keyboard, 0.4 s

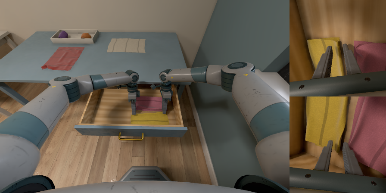R 137 720 432, 2 93 -37, -4 38 93, 27. L -76 720 423, 1 93 -38, -3 38 93, 27. Base. Head 0 52. Camera 1433, 0 79 61, 100 0 0

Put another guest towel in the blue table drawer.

R> r8 w6 i2 L> r8 w5 i2
